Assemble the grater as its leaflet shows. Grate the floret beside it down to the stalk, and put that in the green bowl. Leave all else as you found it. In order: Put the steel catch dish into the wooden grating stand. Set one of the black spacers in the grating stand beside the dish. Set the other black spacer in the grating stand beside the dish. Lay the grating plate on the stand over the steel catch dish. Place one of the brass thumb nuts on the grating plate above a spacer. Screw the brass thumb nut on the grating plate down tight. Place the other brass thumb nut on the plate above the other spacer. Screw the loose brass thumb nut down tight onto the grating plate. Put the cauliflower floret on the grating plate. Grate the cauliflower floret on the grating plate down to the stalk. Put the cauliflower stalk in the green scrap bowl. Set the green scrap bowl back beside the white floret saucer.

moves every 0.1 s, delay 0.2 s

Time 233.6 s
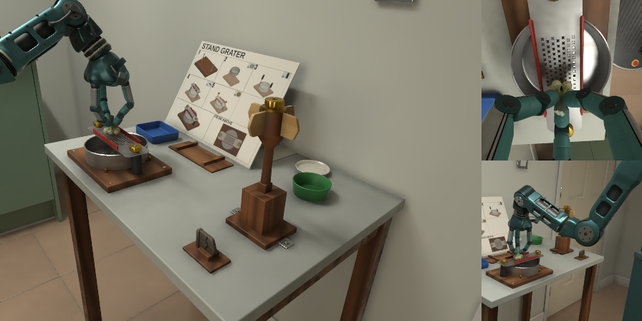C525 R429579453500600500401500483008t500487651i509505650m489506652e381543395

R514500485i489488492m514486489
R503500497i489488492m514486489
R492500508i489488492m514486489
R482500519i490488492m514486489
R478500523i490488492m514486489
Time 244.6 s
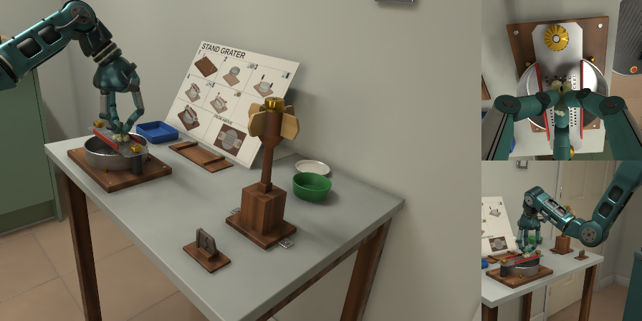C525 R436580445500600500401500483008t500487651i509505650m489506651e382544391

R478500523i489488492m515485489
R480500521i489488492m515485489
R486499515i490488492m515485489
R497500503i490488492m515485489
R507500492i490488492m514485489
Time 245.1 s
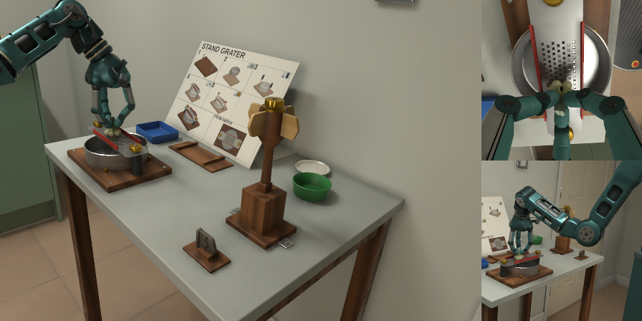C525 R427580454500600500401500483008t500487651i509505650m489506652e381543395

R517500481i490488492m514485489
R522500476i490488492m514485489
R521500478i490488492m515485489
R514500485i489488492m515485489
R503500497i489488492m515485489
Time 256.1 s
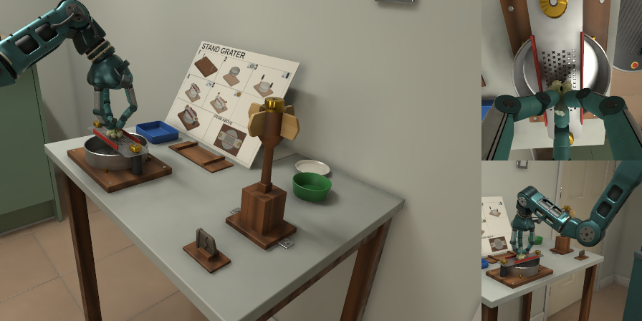C525 R432580449500600500401500483008t500487651i509505650m489506652e382544393

R503500497i490488492m514484489
R492500508i490488492m514484489
R483500519i490488492m514484489
R478500523i490488492m514484489
R480500521i490488492m514484489
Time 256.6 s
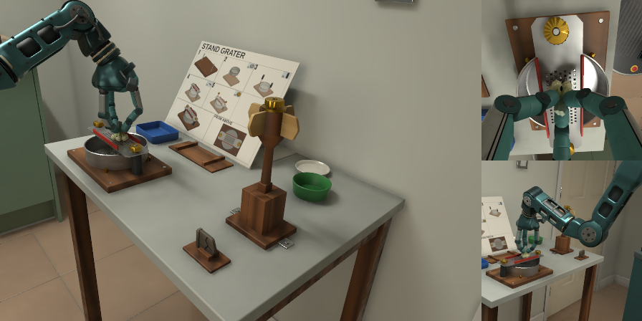C525 R433580448500600500401500483008t500487651i509505650m489506652e382544393

R486499515i490488492m514484489
R497500503i490488492m514484489
R507500492i490488492m514484489
R517500481i490488492m514484489
R522500477i490488492m514484489
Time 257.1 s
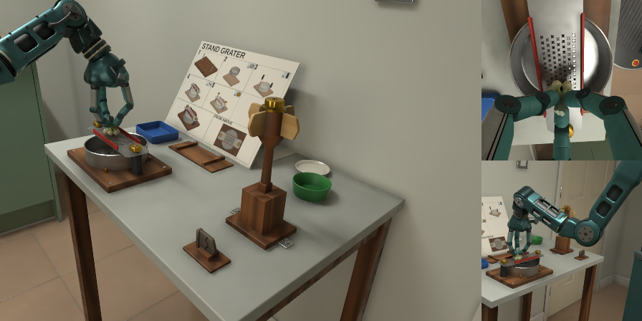C525 R427580454500600500401500483008t500487651i509505650m489506652e380543396

R521500478i490488492m514484489
R514500485i490488492m514484489
R503500497i490488492m514484489
R492500509i490488492m514484489
R483499519i490488492m514484489
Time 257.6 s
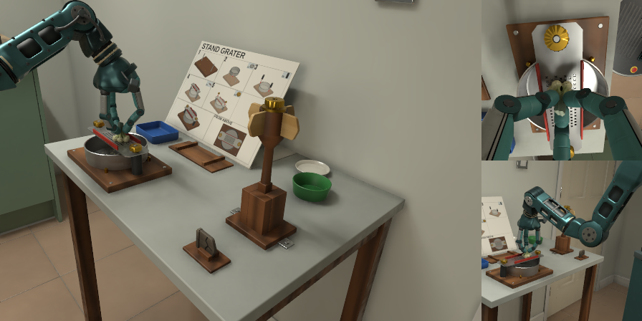C525 R436580445500600500401500483008t500487651i509505650m489506652e382544391

R478500523i490488492m514484489
R480500521i490488492m514484489
R486500515i490488492m514484489
R497500503i490488492m514484488
R507500491i490488492m514484488
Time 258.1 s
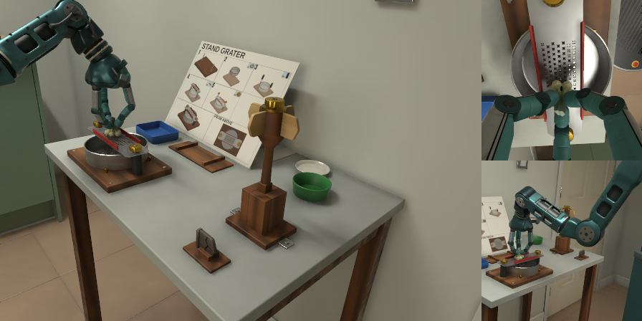C525 R427580454500600500401500483008t500487651i509505650m489506652e381543395

R517500481i490488492m514484489
R522500477i489488492m514484489
R520499479i489488492m514484489
R514500485i489488492m514484489
R503500497i489488492m514484489
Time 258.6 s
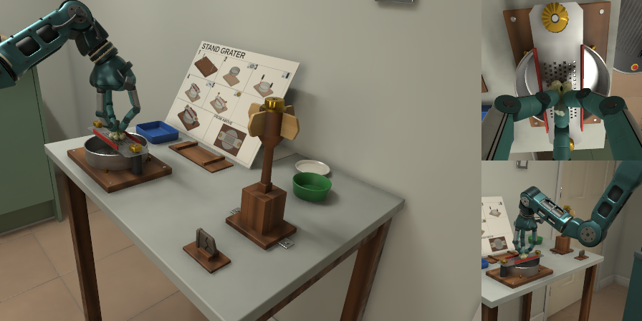C525 R434580448500600500401500483008t500487651i509505650m489506651e382544393

R493500508i489488492m514484489
R483499518i489488492m514484489
R478500523i489488492m514484489
R479500522i489488492m514484489
R486500515i489488492m514484489
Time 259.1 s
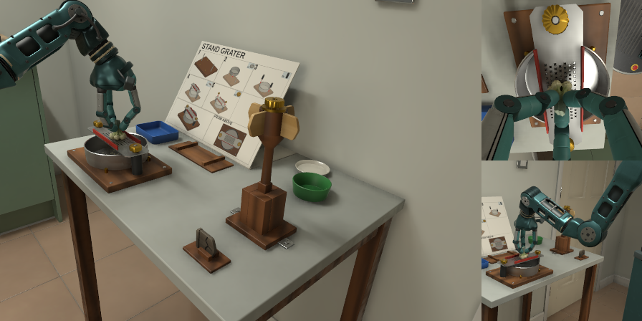C525 R430580451500600500401500483008t500487651i509505650m489506651e381543394

R497500503i489488492m514484489
R508500491i490488492m514484489
R517500481i490488492m514484489
R522500477i489488492m514484489
R520500479i489488492m514484489
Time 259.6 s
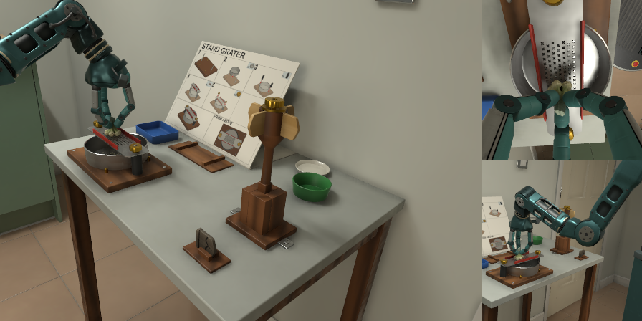C525 R430580451500600500401500483008t500487651i509505650m489506651e381543394

R514500485i489488492m514484489
R503500497i489488492m514484489
R492500508i489488492m514484489
R483500519i489488492m514484489
R478500523i489488492m514484489
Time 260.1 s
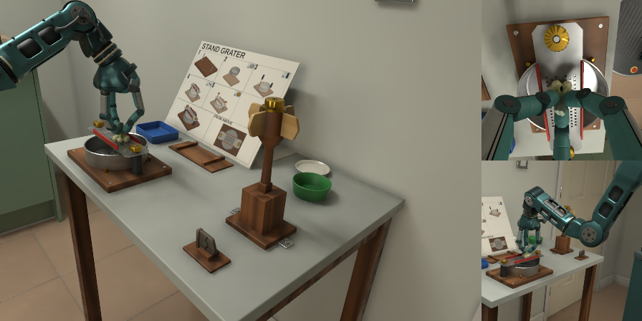C525 R435580446500600500401500483008t500487651i509505650m489506651e382544391

R480500521i489488492m514484489
R486500515i490488492m514484489
R497500503i490488492m514484489
R507500492i489488492m514484489
R517500481i489488492m514484489
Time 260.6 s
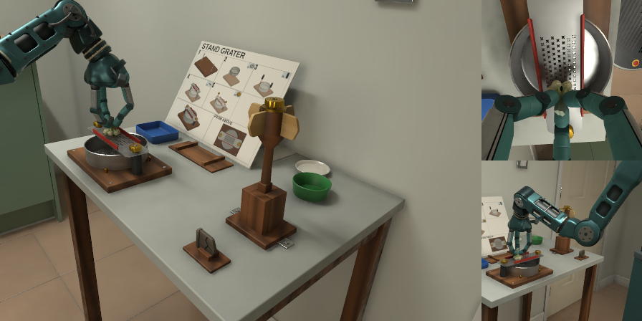C525 R427580455500600500401500483008t500487651i509505650m489506651e380543396

R522500477i489488492m514484489
R521500479i489488492m514484489
R514500485i489488492m514484489
R503500496i489488492m514484489
R492500508i489488492m514484489
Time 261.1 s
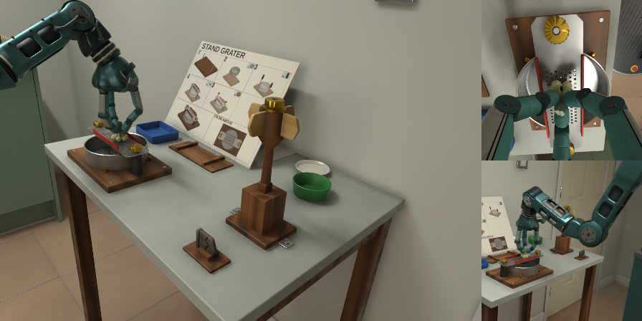C525 R436580445500600500401500483008t500487651i509505650m489506651e382544391

R483500519i489488492m514484489
R478499523i490488492m514484489
R480496521i490488492m514484489
R485494516i489488492m514484489
R492495509i489488492m514484489
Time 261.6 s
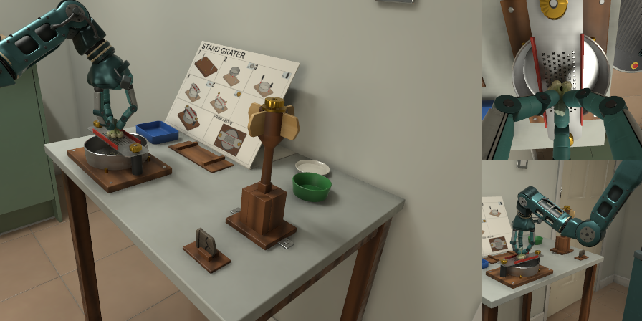C525 R429580452500600500401500483008t500487651i509505650m489506651e381543394

Ri489488492m514484489
Ri489488492m514484489
Ri489488492m514484489
R501500499i489488492m514484489
R505503495i489488492m514484489
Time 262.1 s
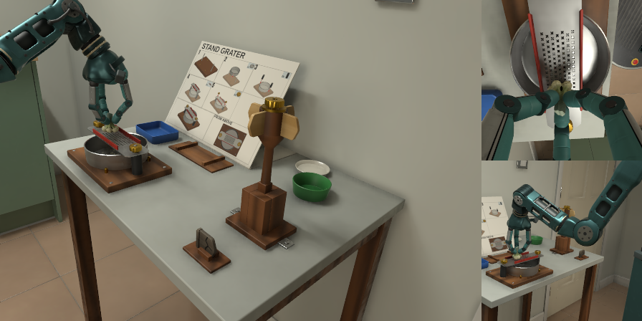C525 R426578455500600500401500483008t500487651i509505650m489506651e380542397

R510506489i489488492m514484489
R517505481i489488492m514484489
R522502476i489488492m514484489
R521500479i489488492m514484489
R514500485i489488492m514484489
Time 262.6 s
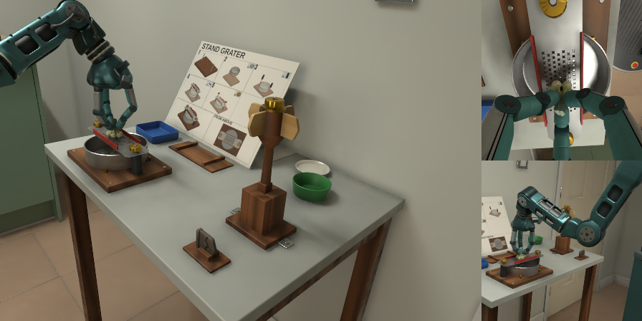C525 R431580450500600500401500483008t500487651i509505650m489506651e381543394

R503500497i489488492m514484489
R492500508i489488492m514484489
R482500519i489488492m514484489
R478500523i489488492m514484489
R480500521i489488492m514484489
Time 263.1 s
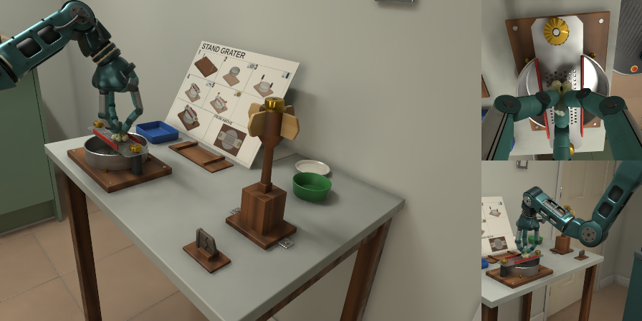C525 R434580447500600500401500483008t500487651i509505650m489506651e382544392

R486500515i489488492m514484489
R497500504i489488492m514484489
R507500492i489488492m514484489
R517500481i489488492m514484489
R522500476i489488492m514484489
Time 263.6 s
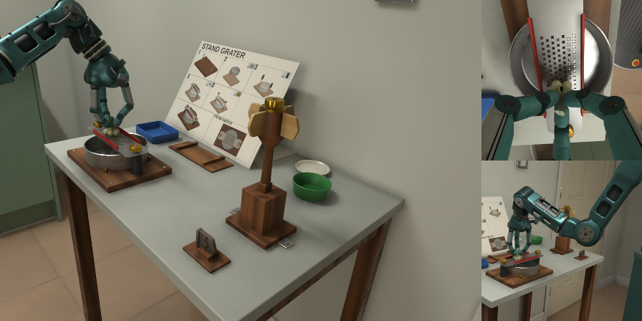C525 R428580453500600500401500483008t500487651i509505650m489506651e381543395

R521500478i489488492m514484489
R514500485i489488492m514484489
R503500497i489488492m514484489
R492500509i489488492m514484489
R482500519i489488492m514484489
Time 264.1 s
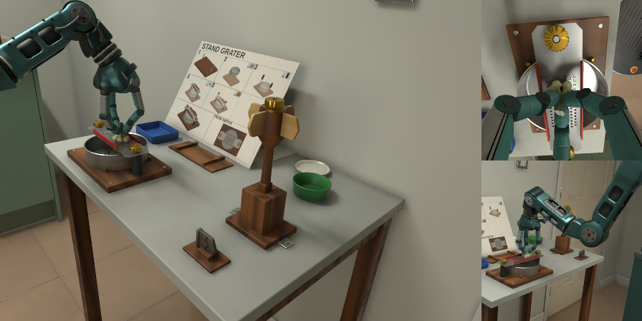C525 R436580445500600500401500483008t500487651i509505650m489506651e382544391

R478500523i489488492m514484489
R480500521i489488492m514484489
R486500515i489488492m514484489
R497500503i489488492m514484489
R508500492i489488492m514484489
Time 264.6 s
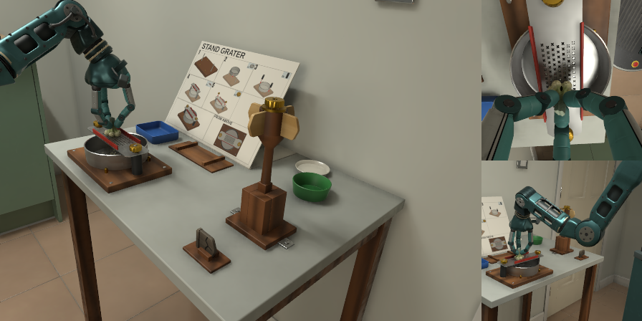C525 R427580454500600500401500483008t500487651i509505650m489506651e380543396

R518500482i489488492m514484489
R522500477i489488492m513484489
R520500478i489488492m513484489
R514501484t500517491i487487490m516483487
R503501496t500516491i488487490m515484488
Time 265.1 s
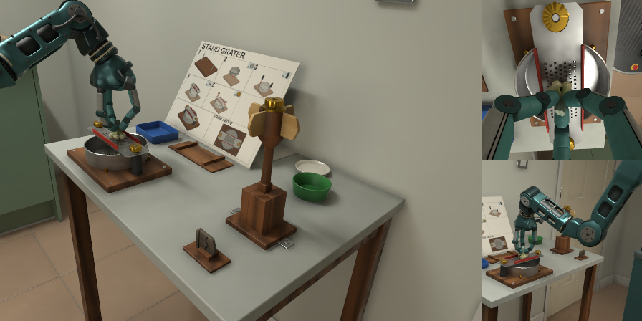C525 R434580447500600500401500483008t500487651i509505650m489506651e382544392

R492501508t500518490i485486489m517482486
R482502519t500520488i483485486m520481484
R477502524t500521487i482484485m521480482
R478502523t500518489i482484486m521480482
R485501517t500517490i485486489m519482485
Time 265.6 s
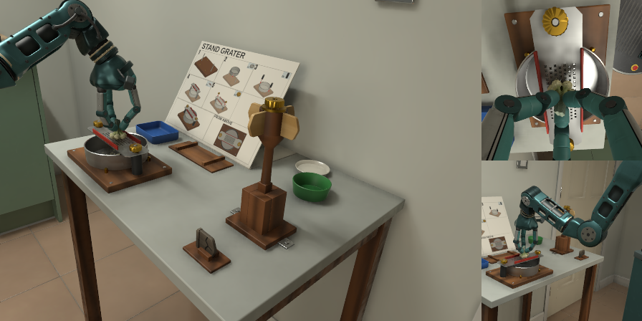C525 R430580450500600500401500483007t500488651i509505649m489506652e381543394

R497500504t500515492i490488492m514484488
R507500492i490488492m514484488
R517500481i490488492m514484489
R522501476t500517490i487487490m517483487
R521501477t500520488i484485487m519481485
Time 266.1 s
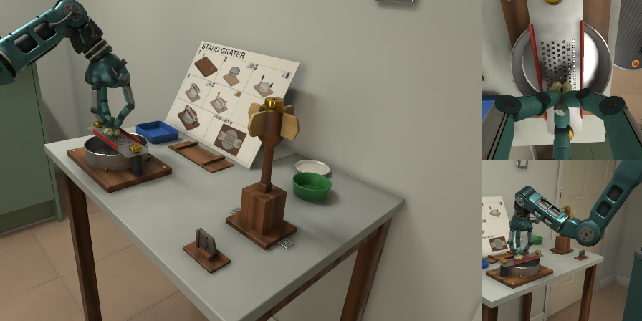C525 R428580453500600500401500483007t500487651i509505650m489506651e381543395

R516502484t500522487i481484485m522480482
R504502496t500520488i484485487m519481484
R493502506t500521486i481484485m522480482
R483501518t500517490i484485488m519481485
R478502524t500518489i483485486m521481483
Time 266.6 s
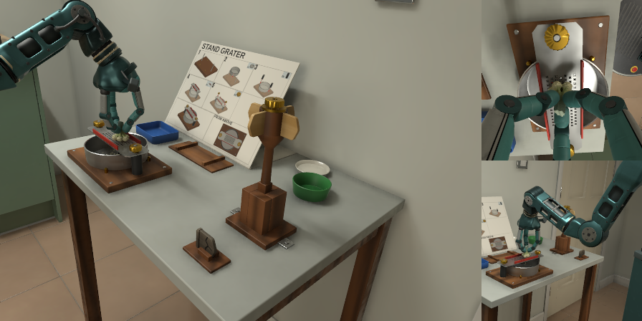C525 R435580446500600500401500483007t500488651i509505650m489506651e383544392

R478502523t500520488i481484484m524479479
R483503517i481484485m524479479
R494502506i481484485m524479479
R507501493t500519489i484486488m521480482
R517500482t500515492i488488491m517482486
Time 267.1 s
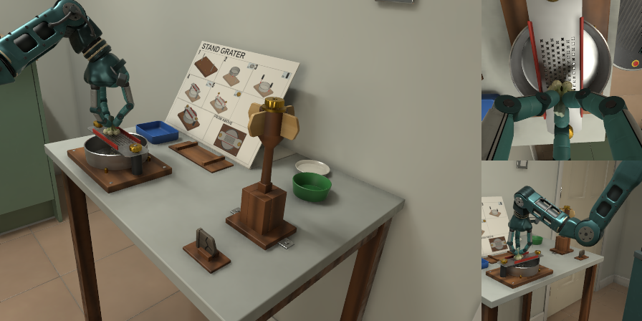C525 R427580454500600499401500483007t500488651i508505649m489506652e380543396

R522502475t500519489i485486489m519481484
R522502476t500521487i482484486m521480482
R516502483t500519488i485486488m519481485
R505502496t500521487i482485486m521480483
R493501508t500519489i485486488m518482485
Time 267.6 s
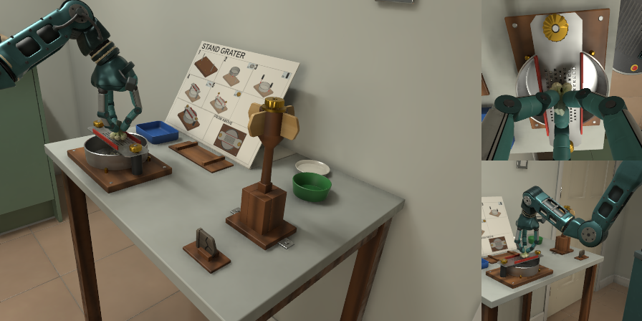C525 R435580446500600500401500483007t500488651i509505650m489506651e382544392

R483501518t500520488i482485486m521480483
R477501524i481484485m523479481
R478499523i482484485m523479480
R483496518i482484486m523479480
R491496510t499517491i485486489m520481483
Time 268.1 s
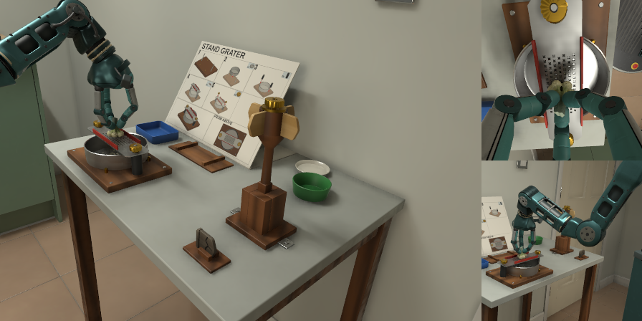C525 R429580452500600499401500483007t500488651i508505650m489507652e381543394

Rt499512494i490489493m515483488
Rt499514493i490489493m514483488
Rt499515492i491489493m514484488
Rt499514492i491490493m513484489
Ri492490493m513484489
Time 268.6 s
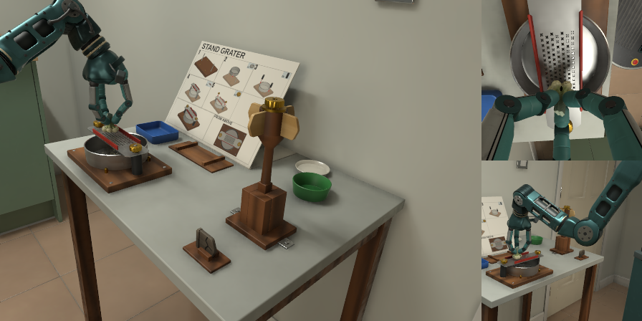C525 R426578455500600500401500483007t500488651i509505650m489507652e380542397

Ri493490494m512485490
R500500499t499513493i493490495m512485490
R505503495i492490494m512485490
R511506489i492490494m513485490
R517505481i492490494m513485490
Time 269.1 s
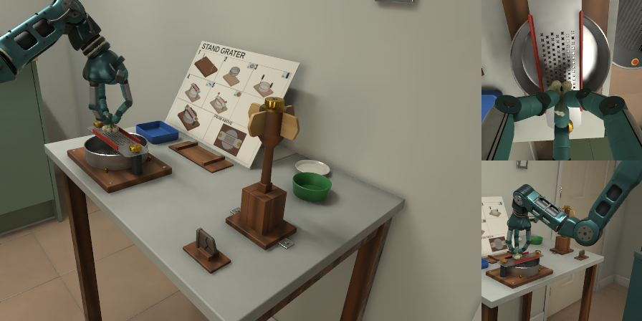C525 R426578455500600500401500483008t500488651i509505650m489507652e380542397

R521502477i492490494m513485490
R520502478t499515492i489489492m515483488
R515501485t499513493i492490494m512485490
R503501496t499514492i491489493m513484489
R492502508t499516491i488488491m516483487
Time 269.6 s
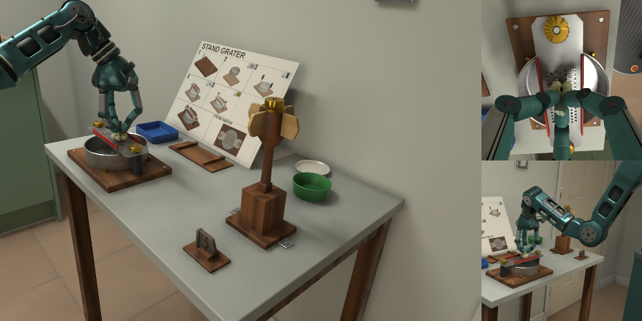C525 R436580445500600500401500483008t500488651i509505650m489507652e383544392

R482502518t499518490i485487489m519481485
R477502524t499519489i484486488m520480483
R478502523t499516491i487487490m518482485
R483502517t499516491i485487489m520481483
R495502505i484486489m521480482
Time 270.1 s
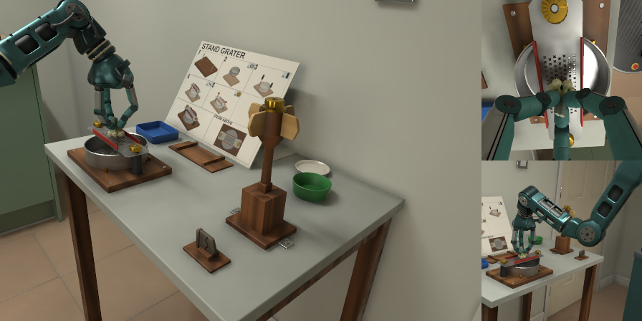C525 R430580452500600500401500483007t500488651i509505650m488507652e381543394

R507501493i487488491m518481485
R517500482t499514492i491490493m515483488
R522501476t499516490i488488491m517482486
R521502477t499518489i486487489m519481484
R516502483t499519488i484486487m520481483
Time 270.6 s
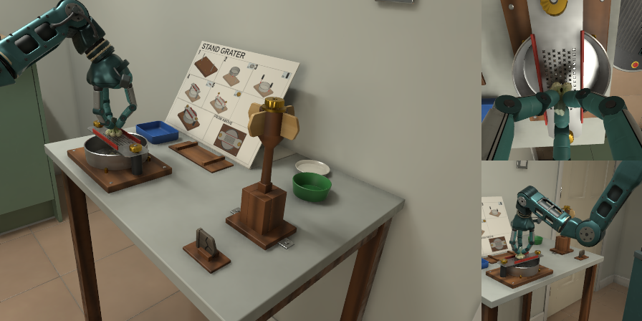C525 R431580450500600500401500483007t500488651i509505650m489506651e381543394

R504500497t499517490i487487490m518482485
R492499509t499514492i491490493m514484489
R482500519t499515491i489489491m516483487
R478501523t499514492i490489492m515483488
R480501521t499516491i488488491m516482487
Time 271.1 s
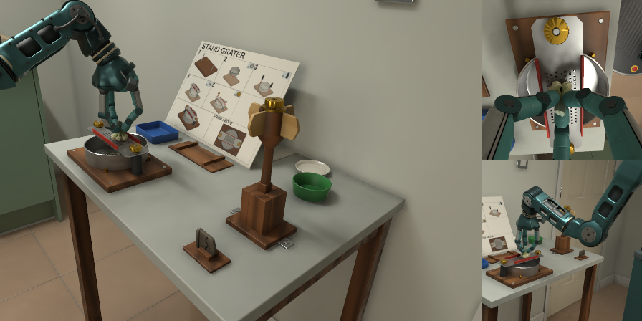C525 R433580448500600500401500483007t500488651i509505650m489507651e382544393

R487499515t499515492i489489492m516483488
R498499503t499515492i489489492m516483488
R507500492i489489492m516483487
R517501481i489489492m515483487
R522501476t499516491i488488491m516482486
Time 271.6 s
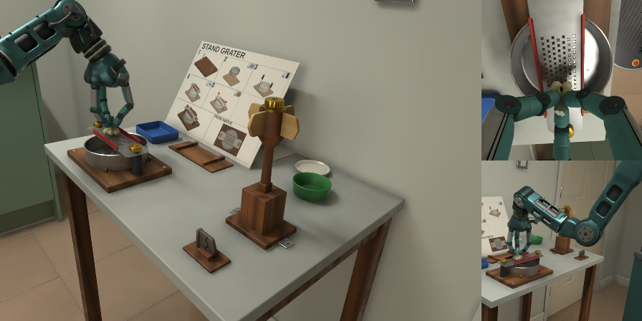C525 R427580454500600500401500483007t500488651i509505650m489507652e380543396

R521501477t499518490i486487490m519481485
R515502484t499520488i483486487m521480482
R504501496t499519489i484486488m520481484
R493501507t499520488i483486487m521480482
R483502518t499520487i482485486m522480481
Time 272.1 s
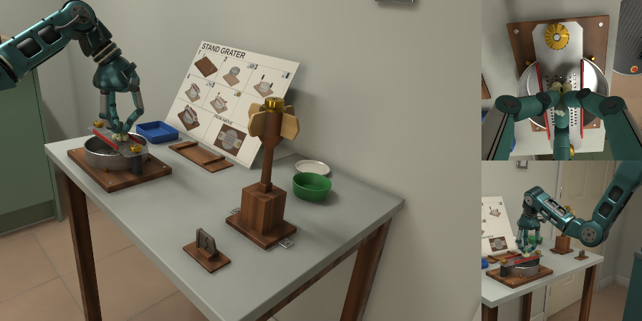C525 R436580445500600500401500483007t500488651i509505650m489506651e382544392

R477503524t499518489i482485486m523479481
R479502523t499516491i485487489m520481484
R484502517t499518490i482486487m523479480
R495502505t499520488i481485485m525478478
R506502493t499520488i481485485m525478478
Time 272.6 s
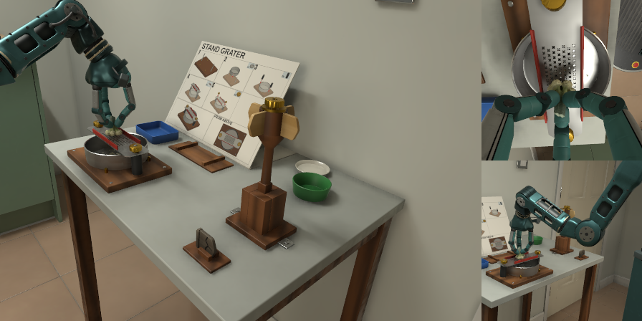C525 R428580453501600499401500483007t500488651i509505649m488507652e381543395

R517502482t499520488i481485486m524479479
R522503476t499521487i481485486m524479479
R522503476t499521487i481485485m524479479
R516502482t499519488i483486487m521480482
R505501495t499521487i481485485m523479480
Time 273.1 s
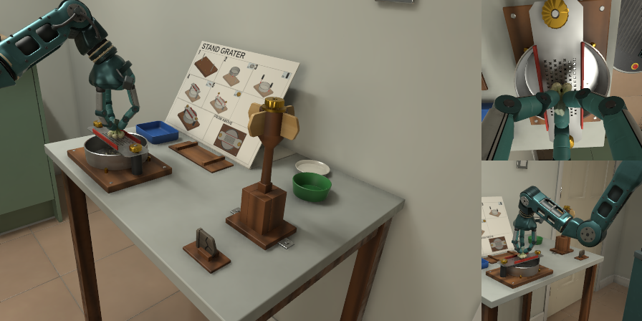C525 R433580448500600500401500483007t500488651i509505650m489506651e382543393

R494502507t499521487i481485485m523479480
R484501518t499519489i483486487m521480483
R477502523t499520488i482485486m523479481
R478502522t499522487i480485485m524479479
R484502517t499519488i481485485m525478478
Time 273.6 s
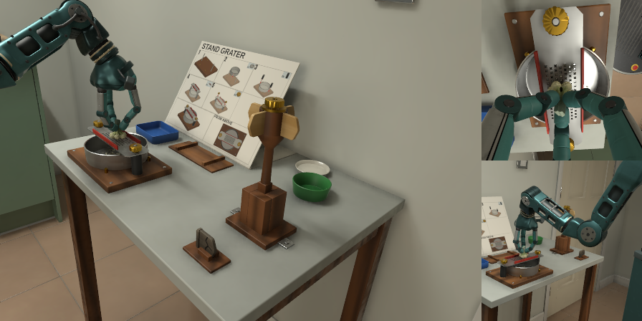C525 R431580450500600500401500483007t500488650i509505650m489507652e381543394

R495502506t499519488i481485485m525478478
R506502494t499518489i482486486m524479479
R517502482t499516491i485487489m521480482
R523502476t499518489i483486487m522480481
R522501477t499518489i484487488m521480482
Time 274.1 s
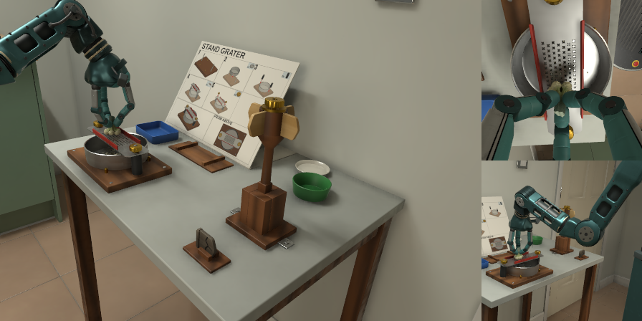C525 R429580453500600500401500483007t500488650i509505650m489506651e381543396

R515502484t499520488i482486487m523479481
R504500497t499515492i489490492m517482487
R492500508t499515492i489490492m516482487
R482500518t499515492i489490492m516482486
R477500523t499515491i488489491m518482485
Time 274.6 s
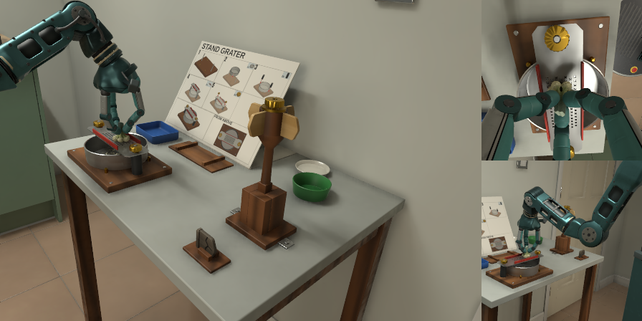C525 R435580446500600500401500483007t500488651i509505650m489507652e382544391

R478499523t499517490i485488490m520480483
R484496518t499514492i488489492m518482485
R491496510t499514492i489490492m516482486
Rt499514492i489490492m516482486
Rt499514492i489490492m516482486
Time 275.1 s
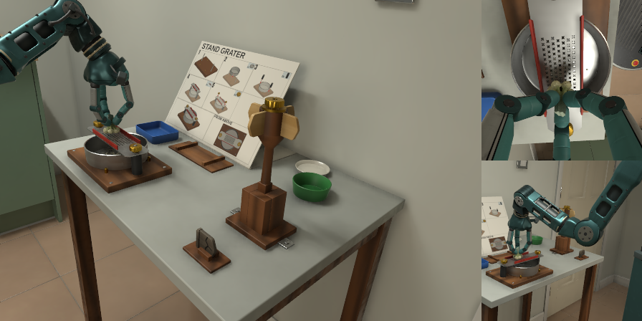C525 R426579455500600499401500483007t500488651i509505650m489507652e380542397

Rt499514493i489490493m516482487
Rt499514493i489490493m516482487
Rt499514492i489490492m516482486
R503502498t499514493i490490493m516483487
R508505492t499513493i490491493m515483488
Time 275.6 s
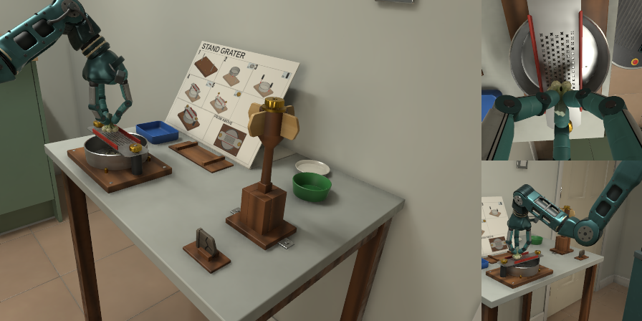C525 R426579455500600500401500483007t500488651i509505650m489507652e380542397

R514506485t499513493i491491494m515483488
R520503478t499513493i491492494m514484488
R521502476t499513493i490491493m515483488
R518503480t499515492i488490491m517482486
Rt499514493i490491493m515483488
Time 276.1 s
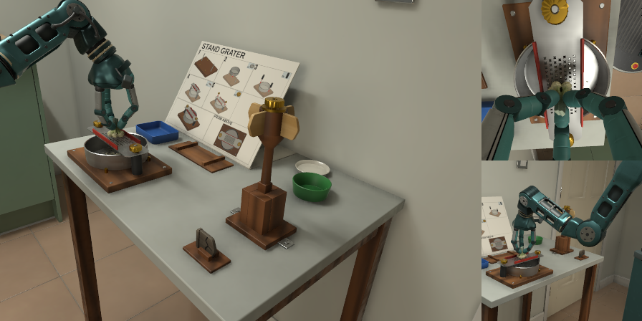C525 R432580449500600500401500483008t500488651i509505650m489507652e381543394

R498499503t499512493i491492494m514484489
R487499514t499512493i492492494m514484489
R479499522t499512493i492492494m514484489
R478502523t499514492i488490492m517482486
R481502520t499518490i484487488m522480481
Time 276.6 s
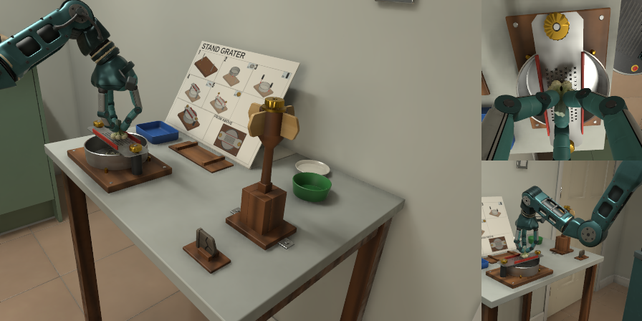C525 R432580449500600500401500483008t500488651i509505650m488507652e381543394

R490502511t499521488i480486485m525478477
R501501498t499521488i480486485m526478477
R512502486t499521487i480486485m525478477
R520502477t499520488i480486485m525479478
R523503475t499520488i480486485m524479479
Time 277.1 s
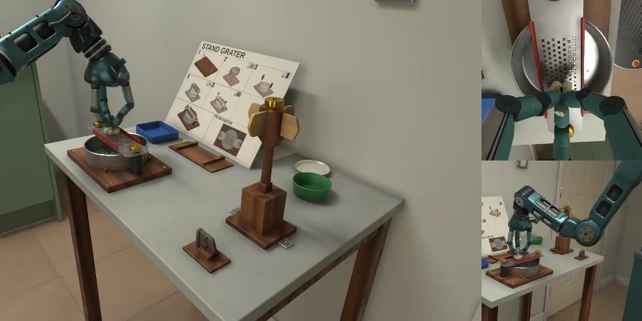C525 R428580454500600500401500483007t500488651i509505650m489506651e380543396

R520503479t499521487i480486484m524479479
Rt499519489i482487487m522480482
R499502500t499521486i479485484m524479479
R489502511t499521486i479485484m524479479
R481502521t499521487i479485484m524479479
